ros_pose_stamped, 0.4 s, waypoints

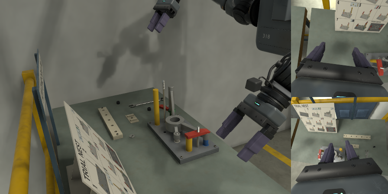R 510 -243 447, 65 17 -74, 25 -97 0, 38. L 555 292 235, 66 -11 -74, -16 -99 0, 88. Camera 919 677 587, -32 -86 -40, -92 38 -6
right_pose: {position: {x: 0.5102, y: -0.2426, z: 0.4468}, orientation: {x: -0.926, y: -0.119, z: -0.356, w: 0.047}}
right_gripper: {position: 0.0377}
left_pose: {position: {x: 0.5553, y: 0.2918, z: 0.2345}, orientation: {x: 0.929, y: -0.077, z: 0.360, w: 0.029}}
left_gripper: {position: 0.0877}

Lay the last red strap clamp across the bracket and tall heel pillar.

right_pose: {position: {x: 0.5103, y: -0.2426, z: 0.4468}, orientation: {x: -0.926, y: -0.119, z: -0.356, w: 0.047}}
left_pose: {position: {x: 0.4861, y: 0.1686, z: 0.2003}, orientation: {x: 0.915, y: -0.161, z: 0.364, w: 0.065}}
left_gripper: {position: 0.0494}
